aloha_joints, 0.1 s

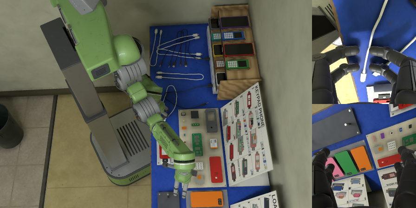R joints 88 -21 85 49 61 -148 -72, 97 -601 1007, 0 0 -100, 70 71 0, 126, tips 18 -74 147, 18 74 147, -18 74 147, -18 -74 147. L joints -76 -12 43 61 144 111 6, 171 -182 802, 0 -1 -100, 82 -57 0, 16, tips 19 16 131, 18 -16 131, -18 -15 130, -18 18 131. Torso joints 786. Base. Camera -124 -968 2527, 17 44 -88, 88 -47 -6
[-1.333, -0.209, 0.745, 1.061, 2.513, 1.939, 0.100, 0.12, 0.019, 0.016, 0.131, 0.018, -0.016, 0.131, -0.018, -0.015, 0.130, -0.018, 0.018, 0.131, 1.528, -0.365, 1.475, 0.863, 1.057, -2.590, -1.263, 1.00, 0.018, -0.074, 0.147, 0.018, 0.074, 0.147, -0.018, 0.074, 0.147, -0.018, -0.074, 0.147, 0.786, 0.000, 0.000, 0.000]

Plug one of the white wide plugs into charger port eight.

[-1.327, -0.226, 0.802, 1.057, 2.476, 2.002, 0.025, 0.17, 0.019, 0.019, 0.131, 0.018, -0.019, 0.131, -0.018, -0.020, 0.130, -0.018, 0.021, 0.132, 1.529, -0.357, 1.441, 0.892, 1.063, -2.597, -1.258, 1.00, 0.018, -0.074, 0.147, 0.018, 0.074, 0.147, -0.018, 0.074, 0.147, -0.018, -0.074, 0.147, 0.790, 0.000, 0.000, -0.001]
